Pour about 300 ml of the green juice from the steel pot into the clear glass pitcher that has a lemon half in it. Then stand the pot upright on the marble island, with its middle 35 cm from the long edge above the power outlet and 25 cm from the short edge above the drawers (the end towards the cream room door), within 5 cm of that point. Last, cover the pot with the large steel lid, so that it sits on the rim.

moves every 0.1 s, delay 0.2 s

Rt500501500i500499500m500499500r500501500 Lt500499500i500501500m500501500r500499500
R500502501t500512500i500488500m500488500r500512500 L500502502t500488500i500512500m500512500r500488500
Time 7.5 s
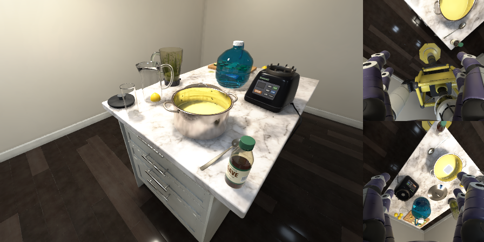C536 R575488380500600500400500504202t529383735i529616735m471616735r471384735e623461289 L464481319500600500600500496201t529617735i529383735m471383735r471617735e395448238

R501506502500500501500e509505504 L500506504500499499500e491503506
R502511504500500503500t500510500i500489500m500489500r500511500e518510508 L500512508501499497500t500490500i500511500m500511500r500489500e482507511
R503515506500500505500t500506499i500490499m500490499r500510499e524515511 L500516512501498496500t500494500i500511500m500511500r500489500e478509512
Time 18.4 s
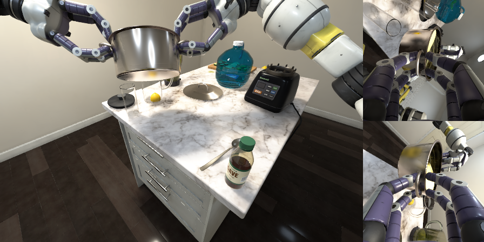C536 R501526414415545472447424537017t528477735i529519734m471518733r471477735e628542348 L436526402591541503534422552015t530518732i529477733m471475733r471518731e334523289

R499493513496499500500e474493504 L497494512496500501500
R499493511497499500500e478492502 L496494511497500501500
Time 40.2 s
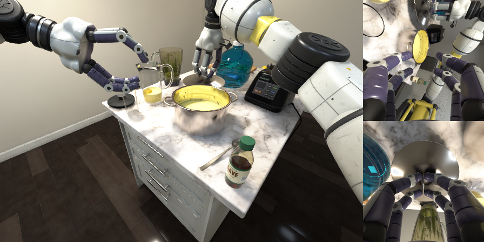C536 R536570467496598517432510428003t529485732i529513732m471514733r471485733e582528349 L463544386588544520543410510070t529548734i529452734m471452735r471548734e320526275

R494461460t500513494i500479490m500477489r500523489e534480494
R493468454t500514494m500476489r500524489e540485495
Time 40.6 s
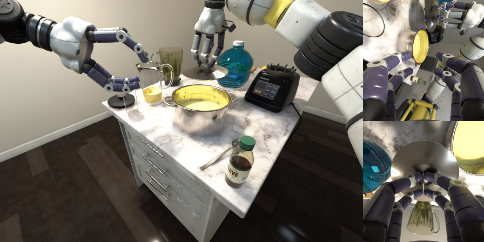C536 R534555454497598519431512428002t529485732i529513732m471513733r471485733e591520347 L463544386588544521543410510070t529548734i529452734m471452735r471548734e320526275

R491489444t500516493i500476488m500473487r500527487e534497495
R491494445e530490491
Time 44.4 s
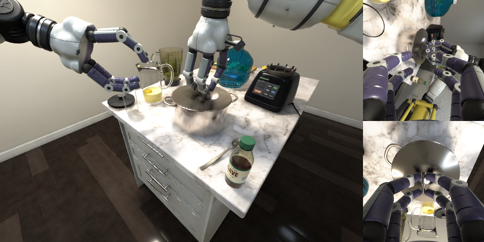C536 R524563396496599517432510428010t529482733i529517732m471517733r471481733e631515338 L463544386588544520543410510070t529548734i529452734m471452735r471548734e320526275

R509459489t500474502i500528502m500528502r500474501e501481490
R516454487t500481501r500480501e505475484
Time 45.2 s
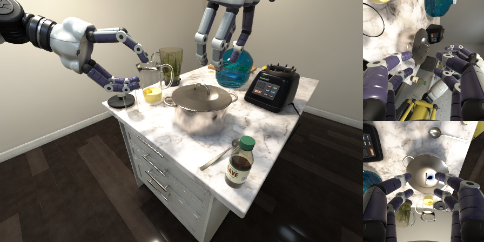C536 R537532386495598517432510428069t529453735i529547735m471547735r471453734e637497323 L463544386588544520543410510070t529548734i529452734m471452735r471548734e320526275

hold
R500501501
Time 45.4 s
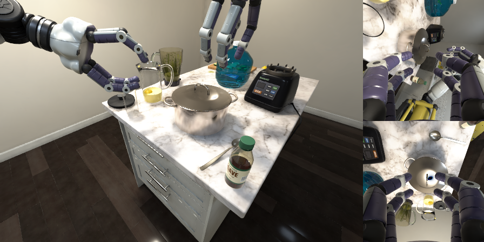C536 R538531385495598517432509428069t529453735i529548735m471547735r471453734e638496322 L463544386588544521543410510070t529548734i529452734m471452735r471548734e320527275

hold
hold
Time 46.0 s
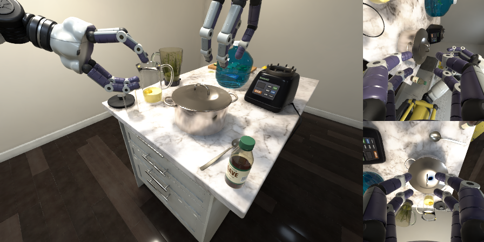C536 R538531386496599517432510428070t529453735i529548735m471547735r471453734e638496322 L463544386588544520543410510070t529548734i529452734m471452735r471548734e320526275

hold
hold
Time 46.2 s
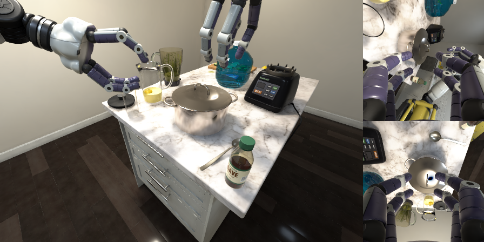C536 R538531386496599517432510428070t529453735i529548735m471547735r471453734e638496322 L463544386588544520543410510070t529548734i529452734m471452735r471548734e320526275

hold
hold
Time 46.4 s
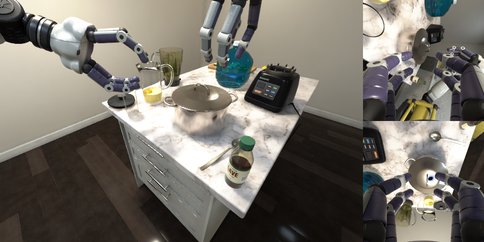C536 R538531386496599517432510428070t529453735i529548735m471547735r471453734e638496322 L463544386588544520543410510070t529548734i529452734m471452735r471548734e320526275

hold
hold
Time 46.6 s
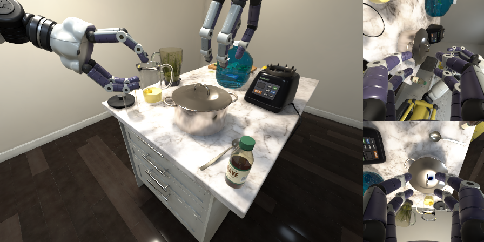C536 R538531386496599517432510428070t529453735i529548735m471547735r471453734e638496322 L463544386588544520543410510070t529548734i529452734m471452735r471548734e320526275

hold
hold
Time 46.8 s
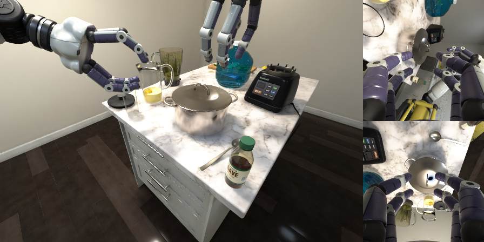C536 R538531386496599517432510428070t529453735i529548735m471547735r471453734e638496322 L463544386588544520543410510070t529548734i529452734m471452735r471548734e320526275

done
